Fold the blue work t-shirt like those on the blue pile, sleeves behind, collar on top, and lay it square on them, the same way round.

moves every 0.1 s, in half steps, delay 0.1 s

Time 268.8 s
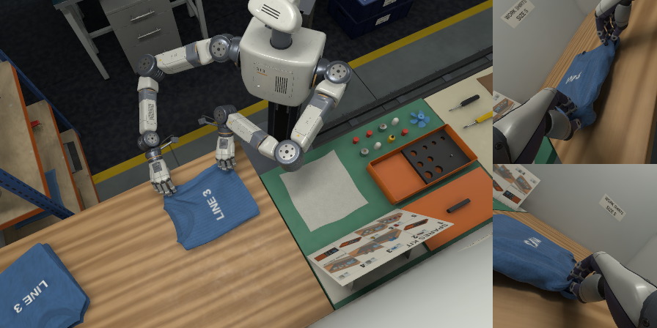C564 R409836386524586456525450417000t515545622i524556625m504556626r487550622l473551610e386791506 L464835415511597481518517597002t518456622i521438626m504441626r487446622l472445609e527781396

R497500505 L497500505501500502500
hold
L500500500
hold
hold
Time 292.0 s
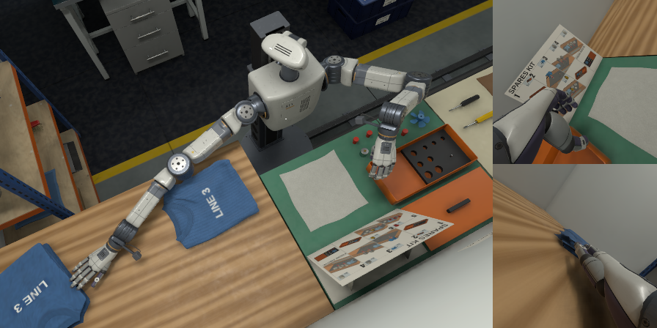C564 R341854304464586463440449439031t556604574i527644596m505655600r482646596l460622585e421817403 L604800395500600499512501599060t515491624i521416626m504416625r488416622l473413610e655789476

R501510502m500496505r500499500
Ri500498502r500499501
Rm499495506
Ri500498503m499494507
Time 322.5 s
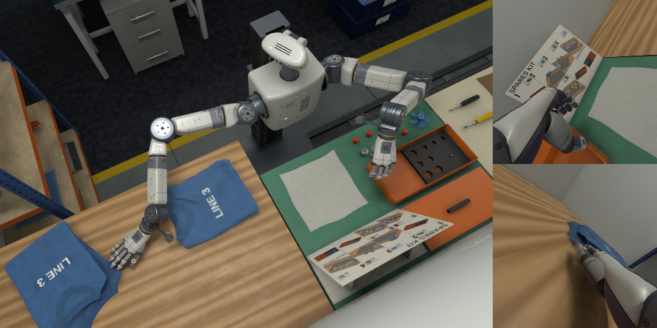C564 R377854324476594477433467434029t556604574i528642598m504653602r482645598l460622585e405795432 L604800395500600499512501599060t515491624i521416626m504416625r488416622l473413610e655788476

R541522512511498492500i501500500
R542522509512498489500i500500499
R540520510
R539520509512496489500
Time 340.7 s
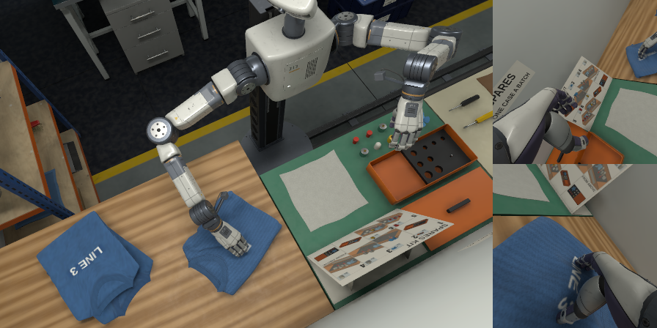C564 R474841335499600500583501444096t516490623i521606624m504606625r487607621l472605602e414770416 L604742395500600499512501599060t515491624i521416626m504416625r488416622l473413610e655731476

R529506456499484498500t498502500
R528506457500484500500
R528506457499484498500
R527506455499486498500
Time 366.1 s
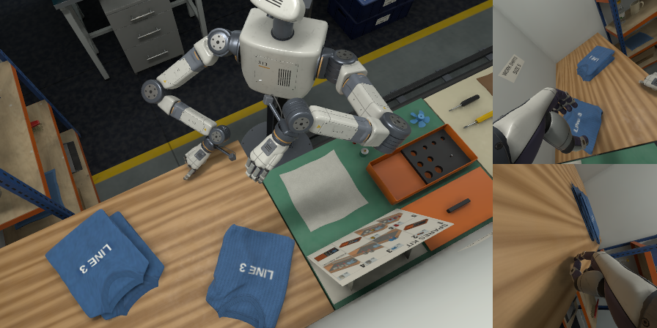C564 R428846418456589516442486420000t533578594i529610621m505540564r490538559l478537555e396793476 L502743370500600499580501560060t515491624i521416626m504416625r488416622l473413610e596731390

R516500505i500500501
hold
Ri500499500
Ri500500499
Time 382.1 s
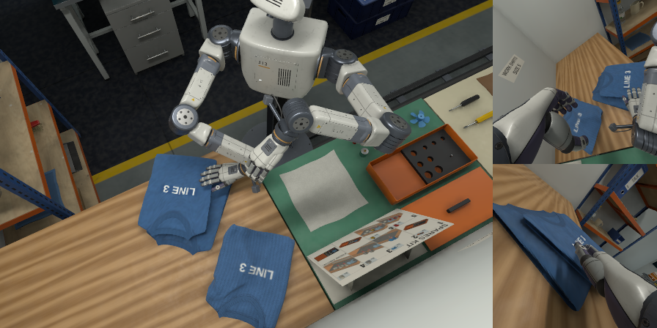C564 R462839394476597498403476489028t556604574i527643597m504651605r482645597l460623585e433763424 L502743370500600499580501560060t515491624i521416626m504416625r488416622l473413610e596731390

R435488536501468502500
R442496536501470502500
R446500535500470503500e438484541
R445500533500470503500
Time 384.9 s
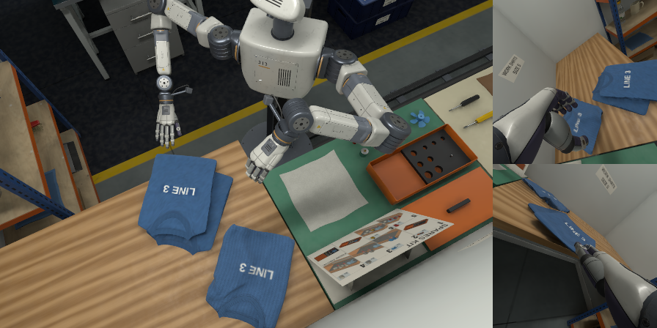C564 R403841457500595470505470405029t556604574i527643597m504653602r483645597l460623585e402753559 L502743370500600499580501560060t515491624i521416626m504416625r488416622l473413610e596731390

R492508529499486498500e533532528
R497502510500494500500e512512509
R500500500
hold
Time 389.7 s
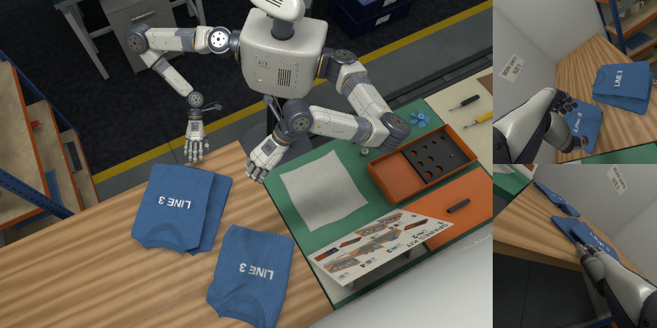C564 R433850441499596471499471404031t556604574i527643597m504657596r482645597l460623585e383760517 L502743370500600499580501560060t515491624i521416626m504416625r488416622l473413610e596731390

R439446465509506498500m500497504
R440448467509506498500
R440446467510506500500
R440446467510504500500
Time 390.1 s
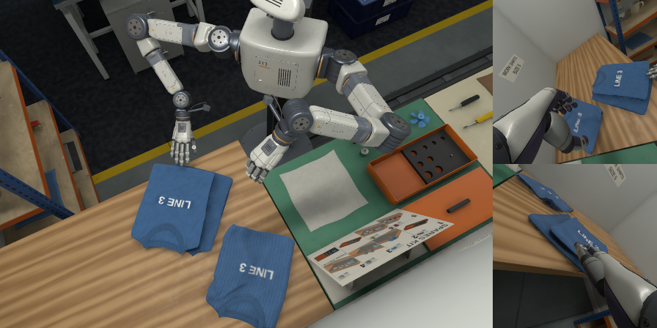C564 R421840435499597478495478403030t556604574i527643597m504654601r483645597l460623585e384753527 L502743370500600499580501560060t515491624i521416626m504416625r488416622l473413610e596731390

R439446465509504498500
R440446467509506498500
R442448469509506498500
R459462478507504500500
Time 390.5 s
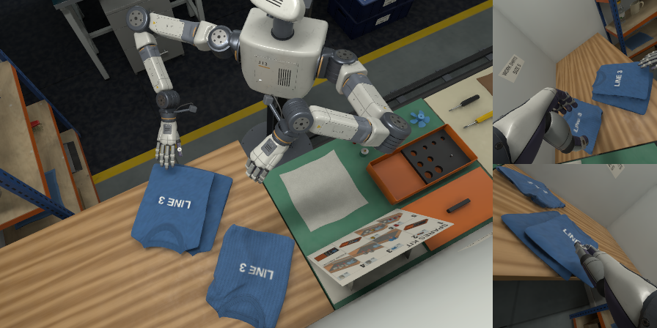C564 R409829428499599484492484402029t556604574i527643597m504653601r482645597l460623585e386750530 L502743370500600499580501560060t515491624i521416626m504416625r488416622l473413610e596731390

R480484490
hold
hold
hold
Rt501500501i500500501
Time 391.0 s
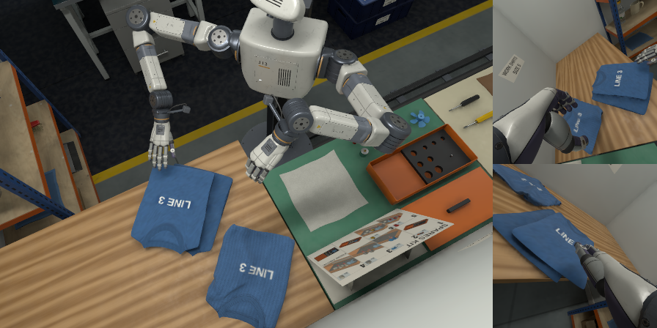C564 R405825426499599486490486401029t556604574i527643597m504653601r482645597l460623585e386749530 L502743370500600499580501560060t515491624i521416626m504416625r488416622l473413610e596731390

R500500500t514488507i498494507m500496504r500499501
Rt522462524i497486514m500484514r501492508l501498502
Rt508433540i495471522m500475518r503480517l504494507
Rt470414542i496471519m500467517r504474518l508488512
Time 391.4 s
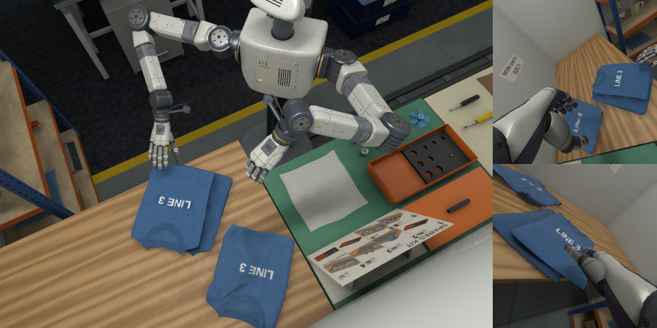C564 R405825426499599486490486401050t577567598i524628612m504637615r484635607l462620588e386749530 L502743370500600499580501560060t515491624i521416626m504416625r488416622l473413610e596731390

Rt441421525m500471510r504473514l509486513
Rt454452508i499490505m500481505l506491508
Rt474477497m500491501r501491504l503497503
Rt489492498l502496503
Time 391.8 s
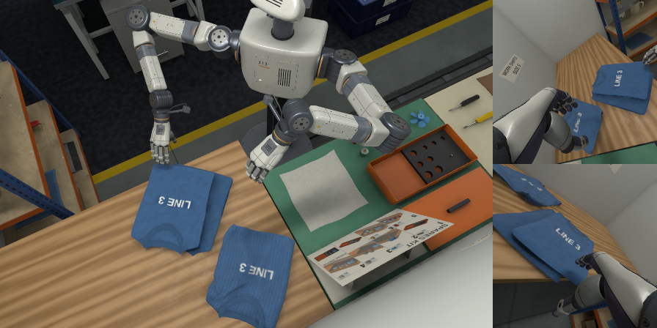C564 R405825426499599486490486401096t523493625i521607624m504609625r488609620l470608600e386749530 L502743370500600499580501560060t515491624i521416626m504416625r488416622l473413610e596731390

Rr500498501
R493500490
R471500462504504499500
R449500431509506498500
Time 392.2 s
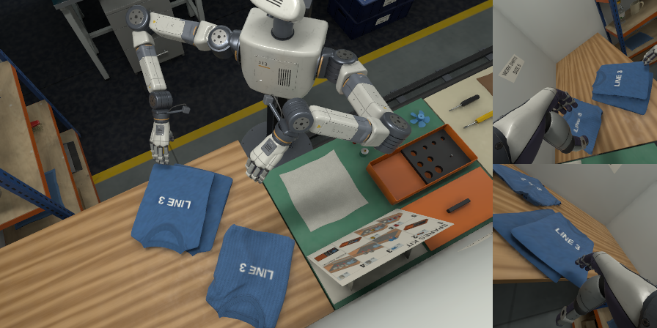C564 R404825425499599486490486401096t515488623i521606624m504606625r488607622l472604602e385749530 L502743370500600499580501560060t515491624i521416626m504416625r488416622l473413610e596731390

R439500415509508498500
R437500412510508500500
R437498415510508500500
R437498415510508500500
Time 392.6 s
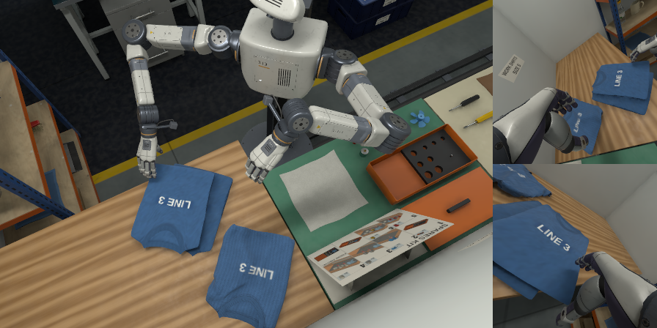C564 R392825409499600494485493401096t515488623i521606624m504606625r488607622l472604602e382754517 L502743370500600499580501560060t515491624i521416626m504416625r488416622l473413610e596731390

R438498417509508498500e495512416
R442502419507506500500
R452512426
R465526434501502502500
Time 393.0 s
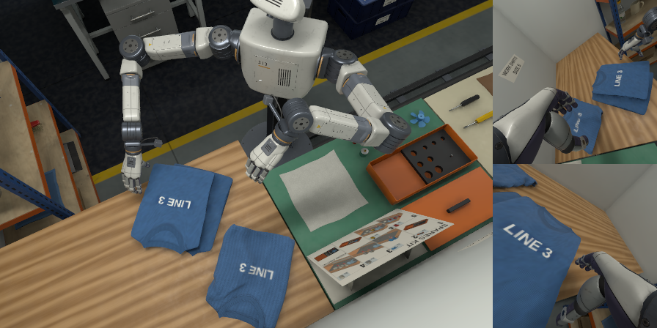C564 R380825393500600500480500402096t515488623i521606624m504606625r488607622l472604602e381758499 L502743370500600499580501560060t515491624i521416626m504416625r488416622l473413610e596731390

R472532439
R477530445
R486528465
R495526486
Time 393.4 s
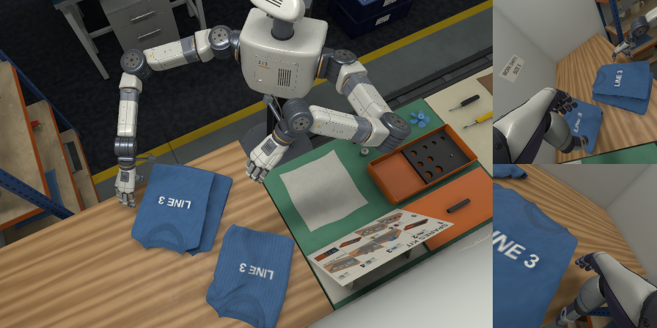C564 R375831381500600500480500402096t515488623i521606624m504606625r488607622l472604602e383762486 L502743370500600499580501560060t515491624i521416626m504416625r488416622l473413610e596731390

R500524500
R501522502500500500500
R502522499
R503522498
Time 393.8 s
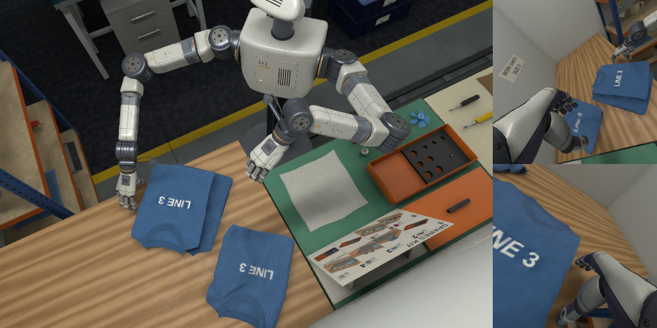C564 R375836380500600500480500402096t515488623i521606624m504606625r488607622l472604602e384764483 L502743370500600499580501560060t515491624i521416626m504416625r488416622l473413610e596731390

R506514498
R512504499
R514498499
R516498501
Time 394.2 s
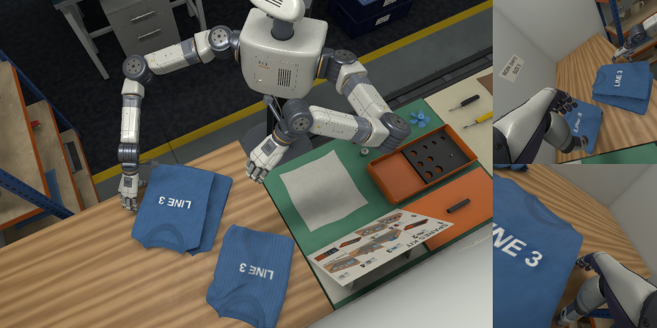C564 R376838380500600500480500402096t515488623i521606624m504606625r488607622l472604602e384765482 L502743370500600499580501560060t515491624i521416626m504416625r488416622l473413610e596731390

R517500502500502500500e498492501
R518500504500504500500
R519498506
R519500506500504500500i501499500
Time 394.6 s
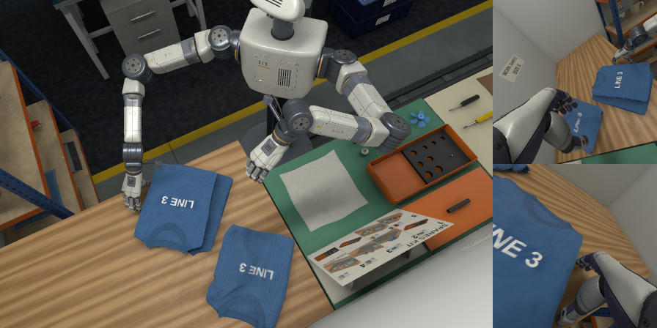C564 R379838380500600500478500402096t515488623i521606624m504606625r488607622l472604602e384764483 L502743370500600499580501560060t515491624i521416626m504416625r488416622l473413610e596731390

R519500506500504500500
R521500504500504500500
R519500506500504500500i501499501
R521500504500504500500i500498501
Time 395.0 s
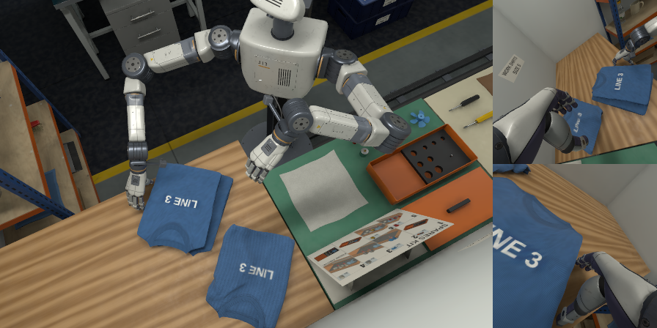C564 R383838382500600500475500403096t515488623i521606624m504606625r488607622l472604602e384764484 L502743370500600499580501560060t515491624i521416626m504416625r488416622l473413610e596731390

R519500506500504500500i500499500
R519500506500504500500i500499500
R519500506500504500500i501499500
R519500506500504500500i501497501
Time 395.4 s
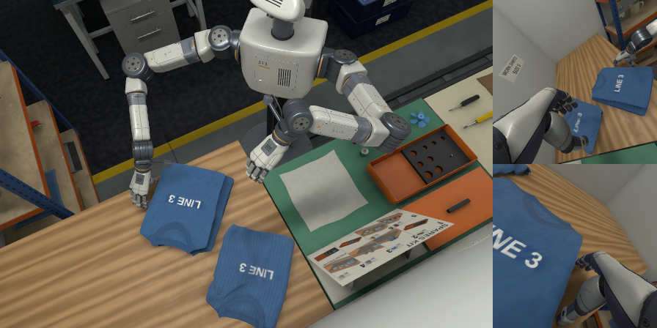C564 R387838383500600500472500404096t515488623i521605624m504606625r488607622l472604602e383765485 L502743370500600499580501560060t515491624i521416626m504416625r488416622l473413610e596731390

R519500506500504500500i501495501
R519500506500504500500
R519500506500504500500i500496501
R516500505500504500500i500497501
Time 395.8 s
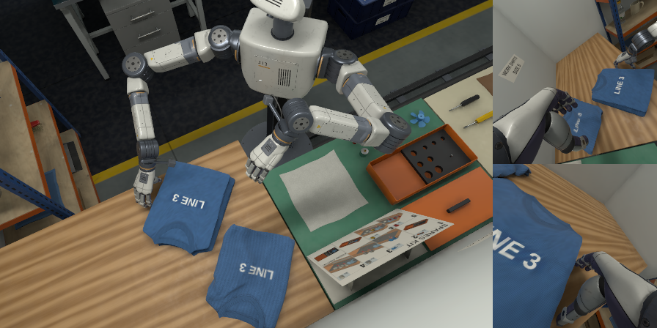C564 R391838384500600500469499405096t515488623i521600625m504606625r488607622l472604602e383765485 L502743370500600499580501560060t515491624i521416626m504416625r488416622l473413610e596731390

R511500504i500496501
Ri501496501
Ri501496501
Ri501496501
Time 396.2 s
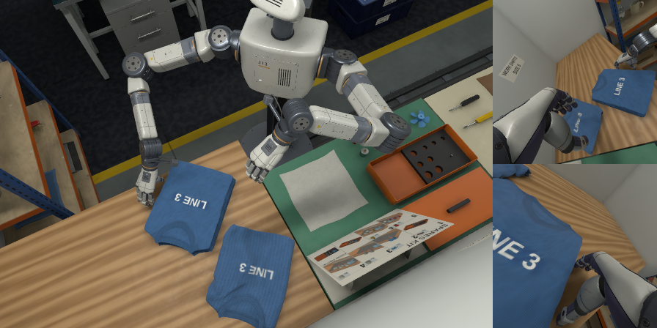C564 R392838384500600499468499405096t515488623i521596626m504606625r488607622l472604602e383765486 L502743370500600499580501560060t515491624i521416626m504416625r488416622l473413610e596731390

hold
Ri500497501
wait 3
Ri500499500
Ri500501500
hold
Ri500502499
Ri500502499
R496500501 L502508496
R484496505i500500501 L509526488497496502500
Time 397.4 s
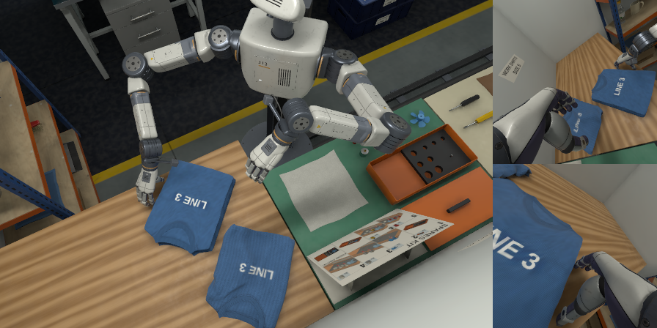C564 R392838384500600500468499405096t515488623i521596626m504606625r488607622l472604602e383765486 L502743370500600499580501560060t515491624i521416626m504416625r488416622l473413610e596731390

R478486507i500506499 L517544480496494505500
R487466502497498500500i500508498 L522552476495494506500
R503452498496496501500 L520554477496494505500
R509446496494496502500i500505498 L519554478496494505500
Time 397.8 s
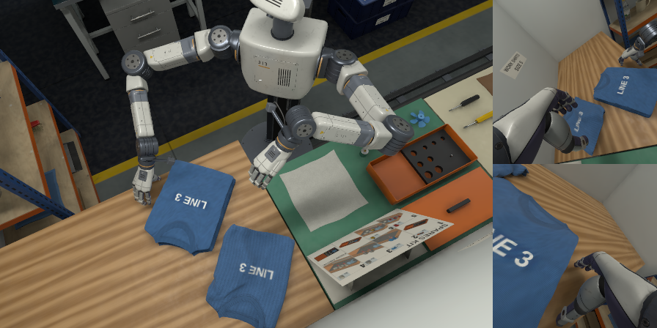C564 R389835385500600499468499405096t515488623i521600626m504606625r488607622l472604602e383764488 L505750367497600497578504563060t515491624i521416626m504416625r488416622l473413610e601736390

R510448497494496502500 L519554478496492505500
R508448497494494502500 L519554476495492506500
R520452493494494502500t500509501i500492500m500490500r500491500l500493504e496480508 L520554477495494506500
R548466484491492502500t500512501i500491500m500488500r500488500l500491505 L522556476495494506500e532530513
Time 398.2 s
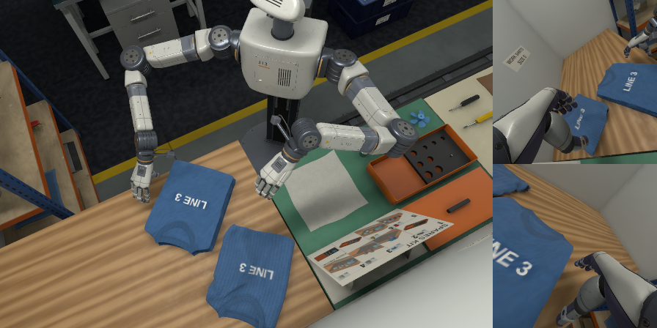C564 R391825384498600495472494404096t515488623i521601626m504606625r488607622l472604602e382761490 L508761362494600494574509566060t515491624i521416626m504416625r488416622l473413610e607743392

R576482475491490502500t500514500i501490499m500488500r500489500l500491504 L523560478495492506500e534530515
R588488471491488502500t500512500i501491499m500488500r500489500l501490504 L522562476494492505500e531528514
R588490471490488503500t500504500i500499500m500498500l500494502 L523564478494492505500
R587488473488490501500t501514500i500493500m500495500r500493500l500494501 L523564478495492504500
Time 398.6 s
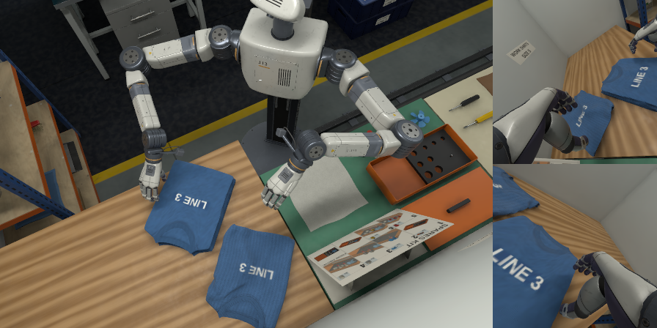C564 R404820380497599489478488403071t515504624i521589625m504591625r488592622l472593608e382760487 L513772357490599490571514569060t515491624i521416626m504416625r488416622l473413610e614749395

R588488471490490500500t500503500i500498500m500499500l500497500 L522564479495492506500
R588488471491490502500t500512500i500492500m500495500 L522562476495490506500
R586488471490488503500t500497500i500499500l500499500 L523562478495490506500
R586488471490488503500l499503499 L523562478494492505500
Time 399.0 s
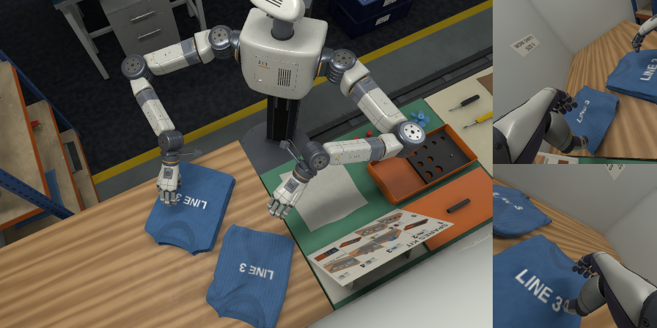C564 R421817374497598481485481403058t515513624i521584625m504587625r488585622l473584611e385763479 L517785353487598486566519573060t515491624i521416626m504416625r488416622l473413610e619756398

R584492472490490500500i500502500 L523564478494492505500
R578500471493492500500e523514448 L523562478494492505500
R573508471494492499500e526514448 L520560480495492504500
R570510467496494501500e527518450 L516552485495494504500
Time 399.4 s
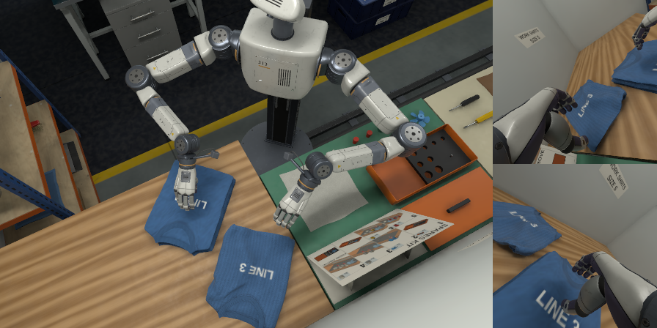C564 R438816368498597475492475404060t515510624i521584625m504585625r488585622l473583611e389767469 L521797348485597481561525575060t515491624i521416626m504416625r488416622l473413610e623763401

R570512470494494499500e533520448 L513544490495496504500
R570512470494494499500 L510540493495496504500
R571512472494494499500 L510540493497496502500
R572512469496494501500 L511540494497496502500
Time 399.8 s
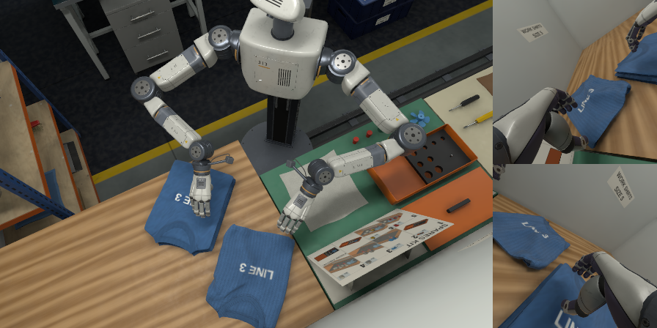C564 R452817362499596472496472404060t515509624i521584625m504585625r488585622l473583611e395770459 L524807346483596477558528577060t515491624i521416626m504416625r488416622l473413610e625767404

R572510469496494501500 L512540493495496504500
R569510469494494499500e543516453 L512540493495496504500
R570510470494494499500 L510540493495496504500e503516508
R570510470493494500500 L510540493497496502500
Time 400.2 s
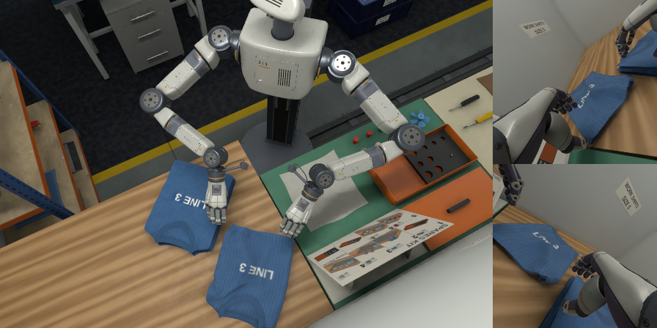C564 R466820356500595469500469405060t515509624i521584625m504585625r488585622l473583611e403775449 L526815344482595474555532577060t515491624i521416626m504416625r488416622l473413610e626771406

R561508475496496501500 L508534494497496502500
R536506485
L502506499
hold
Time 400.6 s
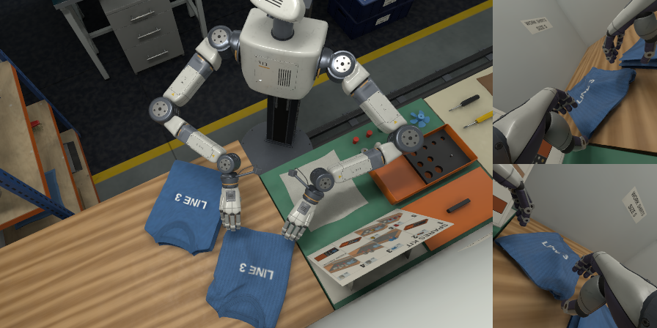C564 R478821350501594466503466406060t515509624i521584625m504585625r488585622l473583611e411778442 L528821343481594472552534578060t515491624i521416626m504416625r488416622l473413610e627774407

hold
hold
hold
R496514495504500499500 L495514494503500498500
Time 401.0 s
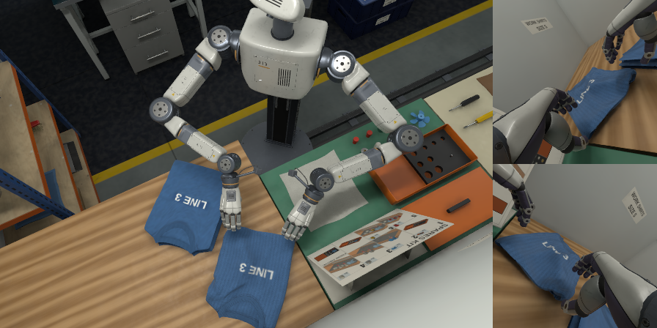C564 R478821351501594466503466406060t515509624i521584625m504585625r488585622l473583611e411778442 L528821343481594472552534578060t515491624i521416626m504416625r488416622l473413610e627774407

R493528490510500500500 L488528487508500494500
R492538486513500500500 L484538482511500492500
R492538483513500500500 L486538481511500492500
R494538485513500500500 L488538481511500492500
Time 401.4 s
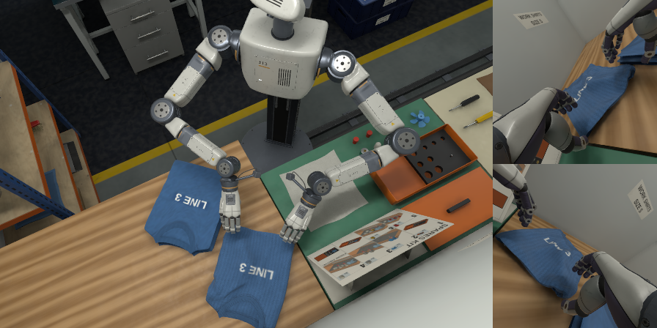C564 R477827349501596472503472404060t515509624i521584625m504585625r488585622l473583611e413778441 L526827340485596477554528580060t515491624i521416626m504416625r488416622l473413610e621775404

R493536488513500500500e515496486 L488534484511500494500
R496532491510500500500 L490530490509500496500
R496526495506500501500 L496526495505500496500
R500522500504500499500 L499522498503500498500
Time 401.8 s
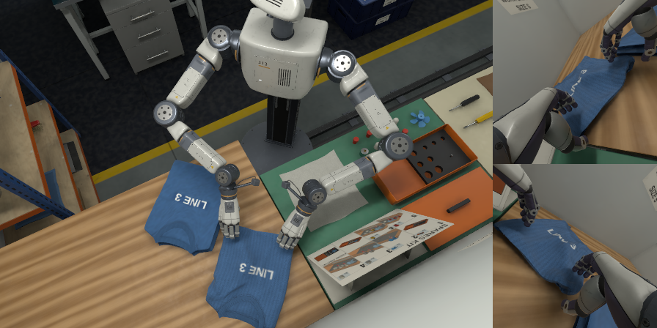C564 R476833347501598479503479402060t515509624i521584625m504585625r488585622l473583611e415778439 L524833338488598483554521581060t515491624i521416626m504416625r488416622l473413610e617776401

R501520502504500499500 L500522500503500498500
R500522500506500501500 L500522500503500498500
R499522498 L500522500
R500518500 L500518500502500499500
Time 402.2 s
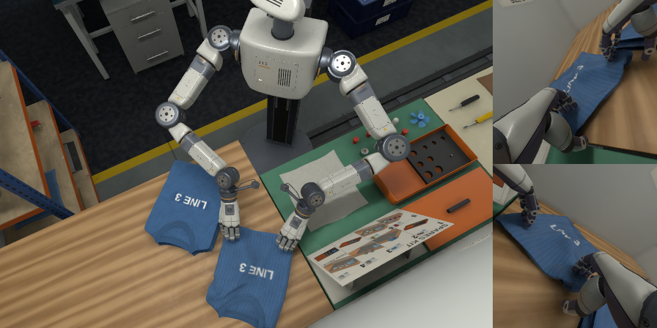C564 R476838347501598482503482402060t515509624i521584625m504585625r488585622l473583611e417780438 L524837338490598486555518582060t515491624i521416626m504416625r488416622l473413610e616778401

R500512500 L500512500
R500510500 L500510500
R500510500 L500510500
R500512500 L500510500
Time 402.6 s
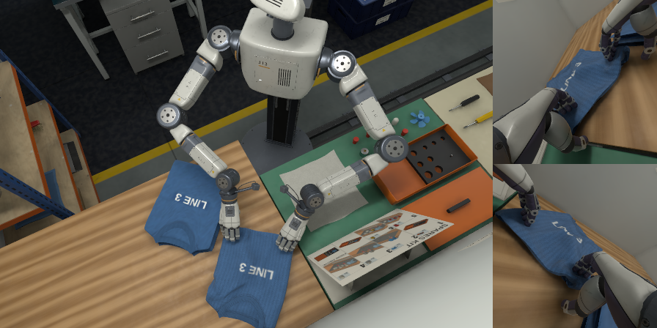C564 R476840347501599483503483402060t515509624i521584625m504585625r488585622l473583611e418781438 L524840338491599486555517582060t515491624i521416626m504416625r488416622l473413610e615779401

R500510500 L500510500
hold
Rm499499500
hold
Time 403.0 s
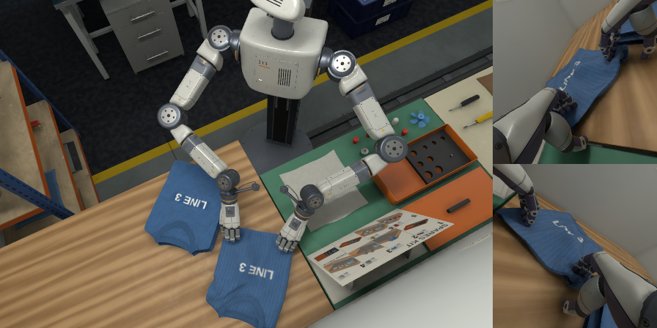C564 R476842347501598483503483402060t515510624i521584625m504585625r488585622l473583611e418782438 L524842338490599486555517582060t514490624i521416626m504416625r488416622l473413610e615780401

Lt501500500
hold
R499506498t500503500i500499500r500494500l499498498 Lt501496500i500501500r500505500l500506500
R499506496t500509500i500496500m500498500 L499502496498500501500t500492500i500503500m500502500
R499506496497500500500t501517499i500492500m501496500 L498500494497500502500t501484499i500508500m500504500
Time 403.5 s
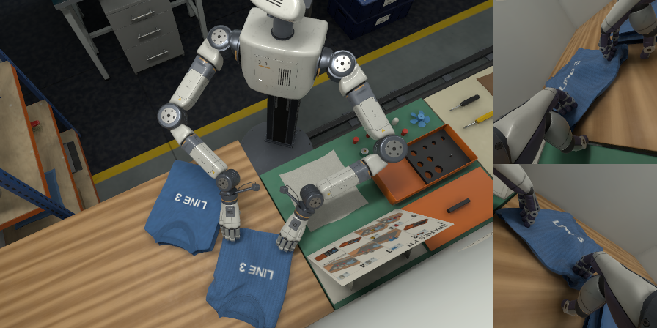C564 R476842347501599483504483402059t515510624i521584625m504584625r488582622l473581611e418782438 L524842338491599486555517582058t515489624i521416626m504416625r488418622l473418610e615780401

R500504493494500499500t502527496i500486499m501492499r500497500l500499499 L497500492t502473496i499513499m500507500r500502500
R500504493t501522495i500486498m500491499r500495500l500496500 L494500492497500502500t502472495i499512498m500507499r500503500l500501500
R500502493496500501500t499490501i500501500m500497500r500498500l500499500 L492500489494500502500t503466493i500512498m500508499r500504500l500503500
R500504493496500501500t498484503i500503501m500498501r500497500l500498500 L489500486494500505500t503471494i500506499r500505500l500505500
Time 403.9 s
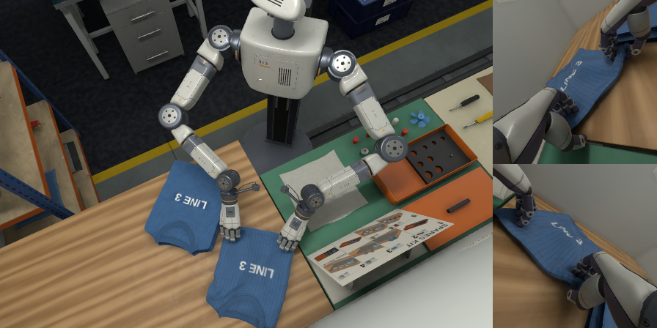C564 R476842346501598480504480402022t516536621i521570624m504575624r488577622l472578609e418783439 L524842338490598485555518582046t513487624i520429624m504423624r488422622l473420610e615780401

R498504491494500499500i500504501m500498501 L489500486494500505500t504469493i500505499m500505499r500505500l500505500e496504498
R497504490496500498500t500501500i500499500m500500501r500494500l500494500 L490502483492500506500t504468493i500503499m500504499r500505500l500504500e497504500
R497504490494500499500t501511498i500495499m500499499l500495500 L488502481492500506500t505465492i500504499m500504499l500503500
R497506490494500499500t502519496i500491498m500497498 L488502481490500507500m500503500r500503500l500503500
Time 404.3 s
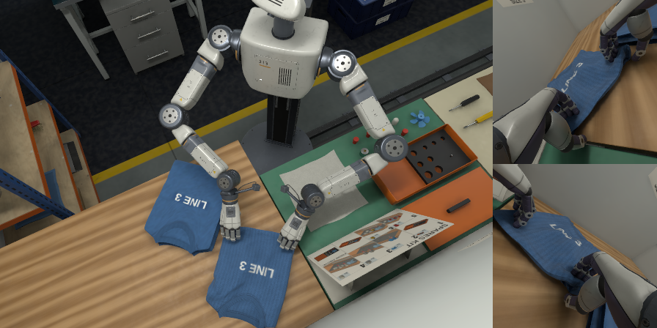C564 R476841345501597476504476403034t515524623i521573625m504574625r488571622l472573609e419784439 L524842338488598482555522581041t512489625i520436623m504430623r488428622l472426610e615780401

R498506491493500500500t502526492i500486497m500494498l500498500 L487504480490500507500t506458489i500505499m500504500
R497506490492500499500t502524492i499486497m500493499r500498500l500498500 L487504480489500508500t505462492i500503500r500503500l500503500
R497506490492500499500t502517493i499489497m500493499r500496500l500496500 L486506478487500510500t506456488i500505499m500503499
R497508490490500500500t502512495i500489497m500494499r500495500l500495500e498508507 L486506478486500511500t506459491i500502500m500502500r500503500l500503500
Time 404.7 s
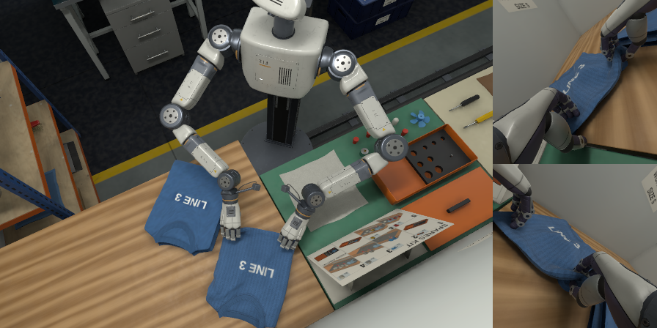C564 R476841344501596471504471404005t516545618i521563623m504568624r488569622l472571609e419786440 L524841337486597479554526580039t511491625i520440622m504434623r488431622l472429610e616781402

R497508490489500498500m500494499r500495500l500495500 L485508476483500510500t507453488i500504499m500503500r500503500l500503500
R497510490487500500500t502512495i500488497m500494499 L485510476481500512500t506457490i500501500m500501500
R496510491486500498500t501513495i499487497m500494499r500496499l500497500 L484512475482500513500t507450487i500504499m500503499r500503500l500502500
L484514472484500512500t508448487m500503500l500502500
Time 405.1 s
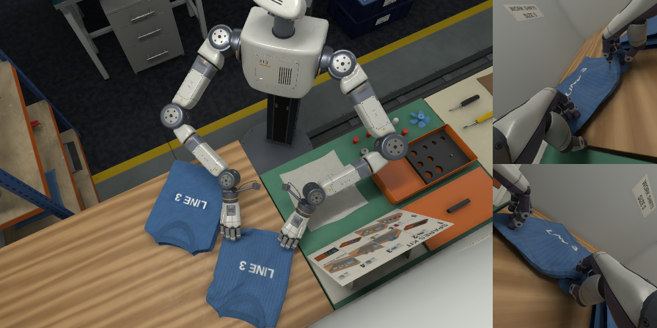C564 R476841343501593463504463407003t517546619i521563624m504565624r488565622l472566609e418788442 L523841337482594472553533578038t510493625i520444622m504436623r488434622l472433610e617784404

R494510489496500498500t501511496i499488497r500496500l500497500 Lt509447487i500503499
R496508488t500508498i500489497r500496500 Lt509446486i500502499m500502500r500502500l500502500
Rt500504499i500491497m500496499l501498500 Lt509445486i500502500m500503500l500502500
R496510491t501513494i499486495m501494498r500497499l501498500 L496510491502500499500t507453491i500499501m500501500
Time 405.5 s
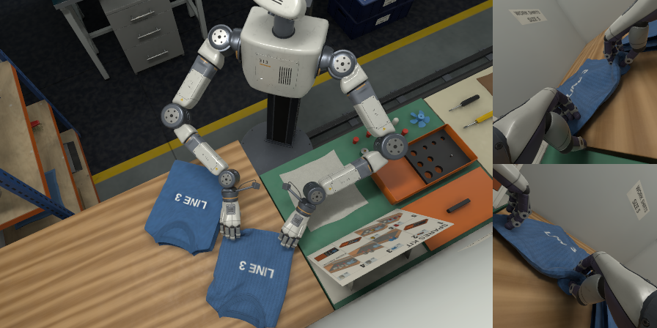C564 R476841343502591459503459409003t517545621i521563625m504564624r488562622l472562609e418790443 L523840337481594470552535578035t509494625i520447621m504440623r488437622l472435610e617786405

Rt501516493i499485495m501493498r500497499 Lt507456493i500497502m500499501
Rl500499500 Lt506472497i500492503m500495502r499498500l500497500
Lt505483499i501488503m500494502r500496500l500496500
Rt501516492i499484494r500497500l500499500 L490504483t506484499m500495502r500496500l500496500
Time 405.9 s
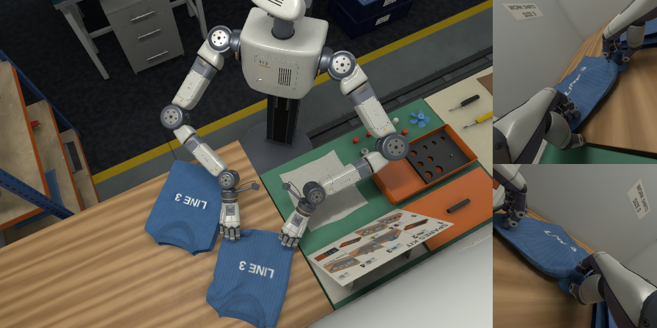C564 R476842342502591459503459409002t517545621i521563626m504563625r487561622l473561609e418790443 L524841338483595473553531579034t510489625i521442624m504438624r487437622l472434610e618784405

Rt501518491i499483494m500492497 Lt507479498i500494501
Rt502519490i499482493 Lt507475497m500499500
Lt508470496
Rr500497499 Li500497501m500497500r500497500l501497500
